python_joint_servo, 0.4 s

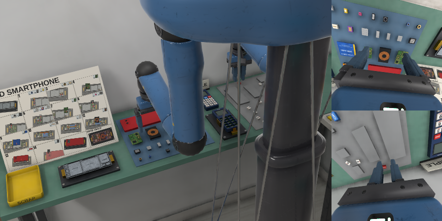R joints -1 18 83 0 -98 10, 559 -209 59, 6 0 -100, 15 99 0, 24. L joints 5 -8 119 0 -111 -5, 373 239 82, 0 0 -100, 0 100 0, 94. Torso joints 731. Base. Camera -842 538 1006, 79 -23 -57, -34 -94 -9
right.servo_j([-0.016, 0.315, 1.448, -0.005, -1.706, 0.167])
right.gripper.move(0.024)
left.servo_j([0.080, -0.146, 2.081, 0.000, -1.935, -0.080])
left.gripper.move(0.094)
torso.move(0.731)
base.move(0.000, 0.000, 0.000)

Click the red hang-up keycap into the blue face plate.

right.servo_j([0.021, 0.394, 1.256, -0.009, -1.584, 0.148])
